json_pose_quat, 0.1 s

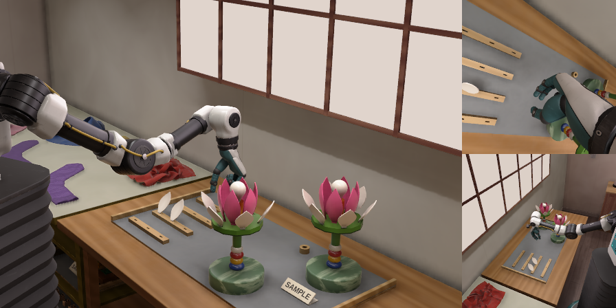R 514 -429 160, -47 30 -83, 61 -57 -55, 22, tips 15 28 124, 24 65 125, 6 66 125, -9 40 66, -21 39 59. Base. Camera -1087 -1291 915, 84 43 -33, 46 -89 1
{"arm": {"position": [0.514, -0.429, 0.160], "rotation": [0.245, -0.871, -0.396, 0.158], "gripper": 0.022, "thumb": [0.015, 0.028, 0.124], "index": [0.024, 0.065, 0.125], "middle": [0.006, 0.066, 0.125], "ring": [-0.009, 0.040, 0.066], "little": [-0.021, 0.039, 0.059]}, "base": [0.000, 0.000, 0.000]}

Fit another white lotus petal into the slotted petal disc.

{"arm": {"position": [0.538, -0.377, 0.143], "rotation": [0.242, -0.854, -0.434, 0.153], "gripper": 0.023, "index": [0.024, 0.065, 0.126]}}
